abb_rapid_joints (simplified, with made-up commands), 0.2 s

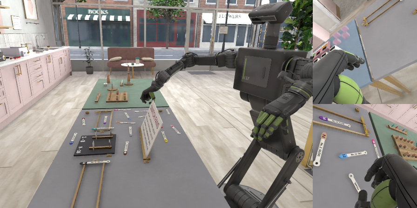R joints 75 70 -92 97 44 -72 93, 499 -468 106, 0 0 -100, 60 -80 0, 9, tips 18 30 107, 18 64 108, 6 44 74, -10 40 66, -21 39 60. L joints 97 88 -89 119 81 -62 23, 430 368 261, 0 0 -100, -98 19 0, 96, tips 15 12 123, 21 -106 124, 4 -106 125, -13 -107 122, -28 -104 102. Torso joints 458. Base. Camera 1027 766 561, -41 -85 -32, -90 43 2
T_ROB_R: MoveAbsJ [74.8,69.5,-91.9,96.5,44.1,-72.3,92.7], v10, fine, tool0;
T_ROB_R: g_MoveTo 9.0;
T_ROB_R: Set_thumb [17.7,29.9,106.7];
T_ROB_R: Set_index [17.9,64.2,107.9];
T_ROB_R: Set_middle [6.1,43.6,74.3];
T_ROB_R: Set_ring [-10.0,40.1,66.3];
T_ROB_R: Set_little [-21.1,39.3,59.9];
T_ROB_L: MoveAbsJ [96.9,88.4,-88.9,119.1,80.6,-62.0,22.5], v10, fine, tool0;
T_ROB_L: g_MoveTo 96.0;
T_ROB_L: Set_thumb [15.0,12.0,123.1];
T_ROB_L: Set_index [21.1,-105.7,124.2];
T_ROB_L: Set_middle [4.0,-106.2,125.3];
T_ROB_L: Set_ring [-12.5,-106.9,121.5];
T_ROB_L: Set_little [-28.1,-104.4,102.2];
Set_torso [458.5];
Set_base [0.0,0.0,0.0];

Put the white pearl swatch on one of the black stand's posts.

T_ROB_R: MoveAbsJ [72.0,61.4,-92.5,83.0,45.1,-75.7,103.4], v300, fine, tool0;
T_ROB_R: g_MoveTo 11.5;
T_ROB_R: Set_thumb [17.6,27.4,106.2];
T_ROB_R: Set_index [18.3,61.6,106.9];
T_ROB_R: Set_middle [5.7,43.1,74.5];
T_ROB_R: Set_ring [-10.1,40.6,65.7];
T_ROB_R: Set_little [-21.6,39.5,59.7];
T_ROB_L: MoveAbsJ [96.9,88.4,-88.9,119.1,80.7,-62.0,22.5], v10, fine, tool0;
Set_base [-0.1,0.0,0.0];
